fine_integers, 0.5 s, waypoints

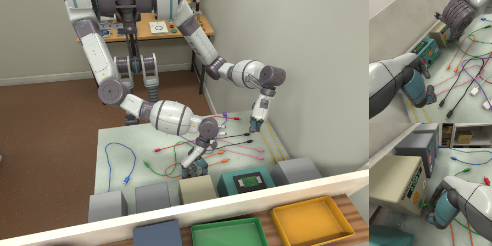R 775 212 33, 54 21 -81, -4 -96 -27, 0, tips 27 42 133, 27 69 136, 9 56 78. L 612 515 159, -1 -1 -100, -90 43 1, 12, tips 24 -35 133, 26 -81 135, 9 -54 93. Base. Camera 1180 28 943, -63 17 -76, 21 98 4
77520,21207,3270,-27667,1623,-8060,12,2664,4225,13350,2718,6916,13581,871,5638,7777,61200,51530,15854,16637,-26450,61,1216,2441,-3532,13319,2598,-8149,13520,867,-5427,9272,0,0,0

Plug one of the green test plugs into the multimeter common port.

78380,21232,3318,-27628,1519,-7906,0,2700,5242,12858,2918,5917,12980,867,5636,7788,61185,51539,15872,16638,-26451,60,1231,2422,-3469,13316,2588,-8198,13452,868,-5430,9285,-6,0,0
